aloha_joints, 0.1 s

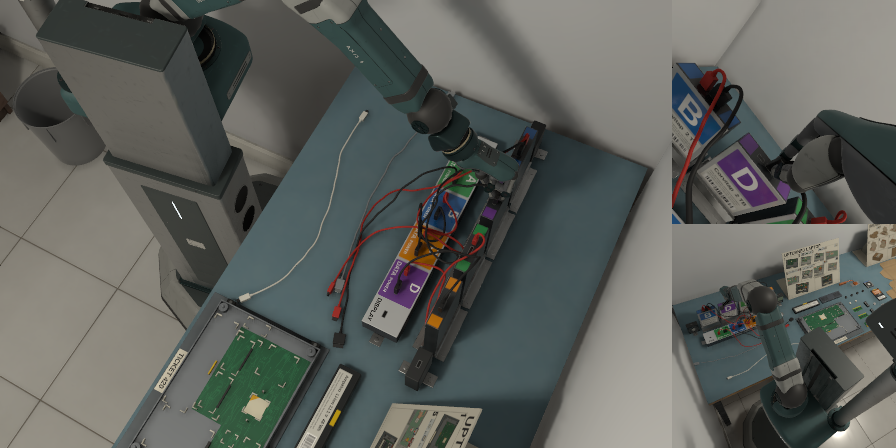R joints 97 41 97 -1 -10, -13 -646 171, -12 -11 -99, 1 -99 11, 0, tips 14 45 123, 15 60 127, 7 45 63. Torso joints 686. Base. Camera -722 -699 1431, 39 22 -89, 35 -93 -7
[1.696, 0.717, 1.686, -0.023, -0.174, 0.00, 0.014, 0.045, 0.123, 0.015, 0.060, 0.127, 0.007, 0.045, 0.063, 0.686, 0.000, 0.000, 0.000]

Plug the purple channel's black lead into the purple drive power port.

[1.691, 0.754, 1.679, -0.036, -0.170, 0.00, 0.021, 0.081, 0.101, 0.026, 0.011, 0.097, 0.007, 0.045, 0.063, 0.684, 0.000, 0.000, 0.001]
